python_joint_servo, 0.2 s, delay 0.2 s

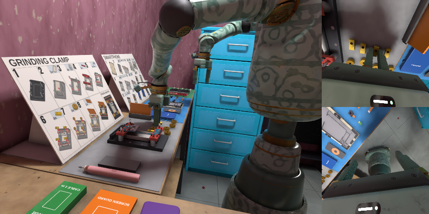R joints 99 14 -115 93 -109 78 -125, 446 -44 149, 0 0 -100, 0 -100 0, 110. L joints 62 69 -96 105 -133 69 56, 358 375 20, 0 0 -100, 52 -85 0, 13. Torso joints 388. Base. Camera -208 950 310, 67 -70 -27, -71 -70 7
right.servo_j([1.723, 0.251, -2.011, 1.624, -1.903, 1.353, -2.177])
right.gripper.move(0.110)
left.servo_j([1.077, 1.200, -1.668, 1.837, -2.320, 1.210, 0.980])
left.gripper.move(0.013)
torso.move(0.388)
base.move(0.000, 0.000, 0.000)

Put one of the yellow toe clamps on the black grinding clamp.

left.servo_j([1.185, 1.303, -1.687, 1.893, -2.253, 1.272, 0.447])
left.gripper.move(0.008)
